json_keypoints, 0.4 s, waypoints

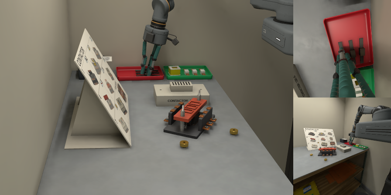R 561 -287 877, 22 1 -98, 52 -85 11, 21. Base. Camera 722 1446 1427, -9 -93 -36, -100 9 1
{"arm": {"points": [535.5, -288.5, 993.7, 550.6, -269.8, 874.3, 572.0, -304.9, 878.7]}, "base": [0.0, 0.0, 0.000]}

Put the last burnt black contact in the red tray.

{"arm": {"points": [536.0, -288.6, 992.0, 546.5, -263.6, 871.7, 575.1, -311.9, 877.4]}, "base": [0.0, 0.3, 0.000]}
